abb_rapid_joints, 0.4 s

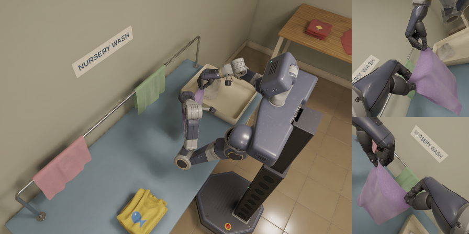R joints 28 73 -46 127 51 -108 46, 419 -69 1208, 23 10 -97, 90 37 25, 0, tips 15 43 125, 24 48 125, 7 52 126, -10 43 56, -22 41 51. L joints 20 50 -18 125 -124 107 173, 424 84 1204, 32 -19 -93, -54 77 -34, 0, tips 16 -37 125, 26 -52 126, 7 -51 126, -10 -43 56, -22 -42 51. Torso joints 655. Base. Camera -9 848 2218, 33 -51 -79, -82 -57 3
T_ROB_R: MoveAbsJ [28.0,72.8,-46.2,127.4,51.0,-107.6,46.3], vmax, fine, tool0;
T_ROB_R: g_MoveTo 0.0;
T_ROB_R: Set_thumb [15.0,42.6,124.8];
T_ROB_R: Set_index [23.6,47.7,124.9];
T_ROB_R: Set_middle [7.2,52.3,126.5];
T_ROB_R: Set_ring [-10.1,43.4,55.9];
T_ROB_R: Set_little [-21.9,41.5,50.6];
T_ROB_L: MoveAbsJ [19.7,50.0,-18.2,125.2,-123.7,107.4,173.2], vmax, fine, tool0;
T_ROB_L: g_MoveTo 0.0;
T_ROB_L: Set_thumb [15.7,-36.8,125.1];
T_ROB_L: Set_index [26.5,-52.0,126.2];
T_ROB_L: Set_middle [6.9,-50.8,125.7];
T_ROB_L: Set_ring [-9.7,-42.8,55.9];
T_ROB_L: Set_little [-21.8,-41.9,51.0];
Set_torso [655.2];
Set_base [0.0,0.0,0.0];

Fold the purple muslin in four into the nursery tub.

T_ROB_R: MoveAbsJ [28.1,72.8,-46.2,127.2,51.0,-107.7,46.0], vmax, fine, tool0;
T_ROB_R: Set_thumb [16.9,58.6,118.7];
T_ROB_R: Set_index [21.8,42.2,122.8];
T_ROB_R: Set_middle [5.7,43.0,121.8];
T_ROB_R: Set_ring [-10.1,43.7,55.5];
T_ROB_R: Set_little [-21.5,41.5,50.5];
T_ROB_L: MoveAbsJ [19.9,49.9,-17.9,125.0,-123.4,107.4,172.9], vmax, fine, tool0;
T_ROB_L: Set_thumb [17.0,-55.2,118.6];
T_ROB_L: Set_index [21.4,-39.7,121.6];
T_ROB_L: Set_middle [5.7,-43.1,121.7];
T_ROB_L: Set_ring [-9.8,-43.0,55.8];
T_ROB_L: Set_little [-21.4,-41.9,51.0];
Set_base [0.0,-0.2,0.0];
